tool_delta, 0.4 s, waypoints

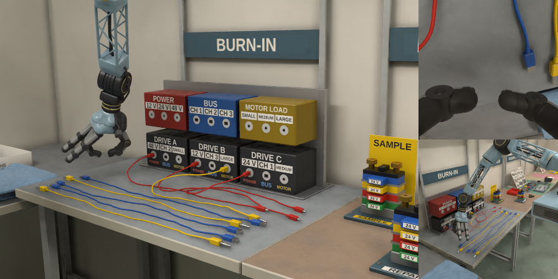R -363 405 1764, -23 93 30, -89 -8 -46, 21, tips 0 -23 158, 30 124 157, 0 21 160, -30 125 157. Camera 1330, -1 20 98, 100 3 0

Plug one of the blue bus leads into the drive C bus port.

R509552513482504456501t500500499i500500500m500500500r500501499
